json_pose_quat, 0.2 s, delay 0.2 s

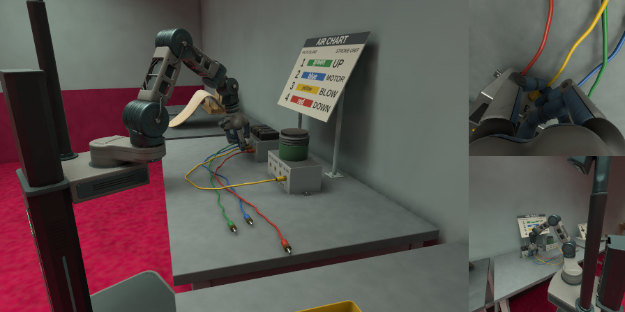R 560 -124 49, 19 -10 -98, 45 89 -1, 0, tips 0 -15 155, -16 0 128, 0 1 148, 23 0 96. Base. Camera -270 -1094 420, 60 74 -31, 77 -63 -1
{"arm": {"position": [0.560, -0.124, 0.049], "rotation": [0.105, 0.231, 0.967, -0.029], "gripper": 0.000, "thumb": [0.000, -0.015, 0.155], "index": [-0.016, 0.000, 0.128], "middle": [0.000, 0.001, 0.148], "ring": [0.023, 0.000, 0.096]}, "base": [0.000, 0.000, 0.000]}

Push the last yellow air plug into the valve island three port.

{"arm": {"position": [0.574, -0.131, 0.049], "rotation": [0.110, 0.231, 0.966, -0.027], "thumb": [0.000, 0.007, 0.139], "index": [-0.018, 0.000, 0.125], "middle": [0.000, -0.008, 0.146], "ring": [0.023, 0.000, 0.098]}}
